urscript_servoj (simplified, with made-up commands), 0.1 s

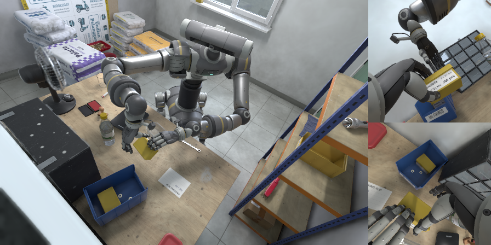R joints 133 72 -90 96 84 -95 85, 656 -401 193, -19 42 -89, 43 -78 -46, 81, tips 13 -11 103, 17 86 105, 3 89 105, -11 90 103, -23 88 86. L joints 96 -3 -80 80 7 -12 59, 646 -342 164, 20 -76 -62, -31 55 -77, 40, tips 13 -13 104, 18 -65 106, 4 -65 105, -11 -65 102, -23 -61 92. Torso joints 114. Camera 1125 -405 852, -64 24 -73, 19 97 16
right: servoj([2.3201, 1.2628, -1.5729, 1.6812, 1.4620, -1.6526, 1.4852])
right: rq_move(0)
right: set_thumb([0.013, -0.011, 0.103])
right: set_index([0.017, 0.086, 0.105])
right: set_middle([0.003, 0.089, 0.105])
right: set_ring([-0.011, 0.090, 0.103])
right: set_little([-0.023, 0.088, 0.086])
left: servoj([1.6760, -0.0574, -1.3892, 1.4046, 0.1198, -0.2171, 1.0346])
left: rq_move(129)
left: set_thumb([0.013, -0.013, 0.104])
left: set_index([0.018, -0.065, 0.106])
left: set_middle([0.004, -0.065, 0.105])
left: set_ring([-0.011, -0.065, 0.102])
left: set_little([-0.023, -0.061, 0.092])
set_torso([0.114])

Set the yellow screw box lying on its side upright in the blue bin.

right: servoj([2.3190, 1.2624, -1.5737, 1.6807, 1.4616, -1.6519, 1.4853])
right: set_thumb([0.013, -0.010, 0.104])
right: set_index([0.018, 0.088, 0.105])
right: set_little([-0.024, 0.088, 0.085])
left: servoj([1.6729, -0.0569, -1.3869, 1.4060, 0.1188, -0.2167, 1.0347])
left: rq_move(176)
left: set_thumb([0.015, -0.038, 0.098])
left: set_index([0.017, -0.052, 0.103])
left: set_middle([0.003, -0.058, 0.103])
left: set_ring([-0.010, -0.062, 0.101])
